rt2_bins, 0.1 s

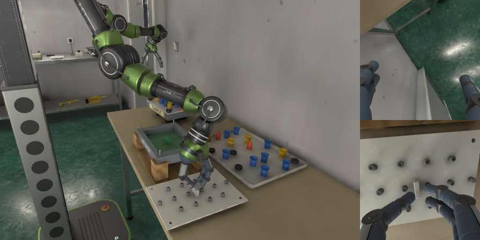R 325 -650 71, 11 -1 -99, 99 -8 11, 15, tips 0 -16 145, 12 16 147, -12 15 147. L 648 448 242, 0 1 -100, -77 64 1, 126, tips 0 75 145, 12 -74 147, -12 -74 147. Base. Camera -23 -1156 535, 45 80 -38, 87 -49 1

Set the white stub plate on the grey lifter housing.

0 128 129 126 128 128 128 225 128 128 128 128 128 128 128 128 128 128 128 128 128 128 128 0 128 128 128 128 128 128 128 128 128 128 128 128
